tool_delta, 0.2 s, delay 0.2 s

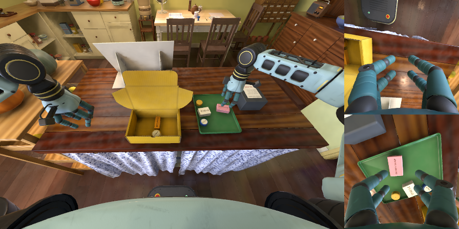R 276 422 401, 0 100 -2, -27 -2 -96, 54, tips 19 -35 130, 19 35 131, -19 35 131, -19 -35 131. L -332 356 233, -2 100 0, -98 -2 -17, 25, tips 19 21 131, 19 -21 131, -19 -21 131, -19 21 131. Base. Head -1 54. Camera 1424, 0 81 59, 100 0 0

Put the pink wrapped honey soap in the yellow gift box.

R511483528502501492501t500500500i500500500m500500500r500500500 L500500500500500500501t500500500i500500500m500499500r500500500 B500500500 E501500
